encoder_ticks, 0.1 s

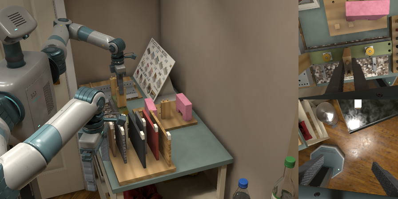R joints 109 59 -88 130 -71 98 -108, 439 -282 380, 0 0 -100, 0 -100 0, 128. L joints 88 111 -98 133 -96 82 -129, 272 557 193, 0 0 -100, 49 -87 0, 19. Torso joints 836. Base. Camera 785 -1100 1146, -18 84 -51, 98 19 -4
3290,2718,1044,3521,1244,3158,820,128,3050,3308,934,3556,954,2983,582,19,836,0,0,2048

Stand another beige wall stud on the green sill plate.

3290,2718,1044,3522,1244,3158,820,128,3041,3304,913,3552,935,2957,586,0,836,0,0,2048
